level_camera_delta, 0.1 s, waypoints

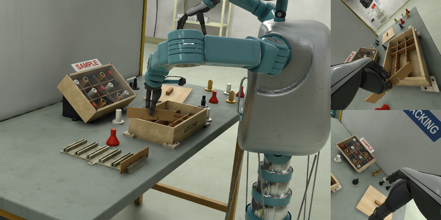R 140 280 2028, 0 100 0, -95 0 31, 96, tips 15 -12 123, 21 106 124, 4 106 125. L -11 501 1551, -5 100 2, 19 3 -98, 0, tips 15 -41 124, 24 -54 125, 6 -54 125. Base. Camera 628, 2 30 95, 100 -8 0

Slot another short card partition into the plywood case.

R501499501500500500500 L530500560502533502500t502481492i497511496m499510495 B500500500
